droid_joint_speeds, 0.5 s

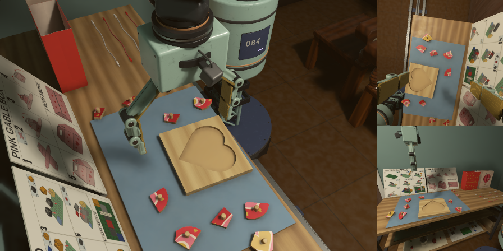R joints 43 32 104 0 45 -43, 570 -509 291, 0 0 -100, 0 -100 0, 176. Torso joints 152. Base. Camera 966 -705 827, -58 30 -76, 46 89 0

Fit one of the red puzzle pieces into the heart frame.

[0.05, 0.06, 0.00, 0.00, -0.06, 0.10, 0.25, 0.000, 0.000, 0.000, 0.000]
